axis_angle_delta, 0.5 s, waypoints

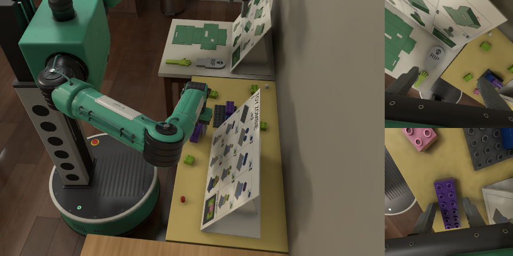R 498 -140 20, 1 -1 -100, 96 -29 1, 52. L 665 271 325, -1 0 -100, 35 -94 0, 110. Camera 486 -1036 1061, 0 66 -75, 100 0 0

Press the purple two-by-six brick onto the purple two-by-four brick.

right position: 0.1 0.0 -0.2; rotation: 0.47 -0.85 -0.23 0.1; gripper: 1.2
left position: 0.0 0.1 0.0; rotation: 0.04 -0.19 -0.98 0.5
